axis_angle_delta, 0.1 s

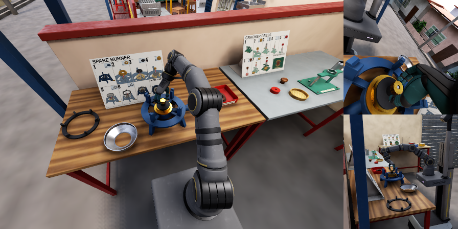R 517 47 963, 0 0 -100, -49 87 0, 37, tips 13 14 104, 18 64 105, 3 64 105. Base. Camera 14 138 1457, 62 -17 -77, -27 -96 0

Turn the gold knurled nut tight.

position: 0.0 0.0 0.0; rotation: -0.15 0.50 -0.85 0.1; gripper: 2.8; thumb: 0.0 0.5 0.0; index: 0.0 -0.5 0.0; middle: 0.0 -0.5 0.0
base: 0.0 0.0 0.0
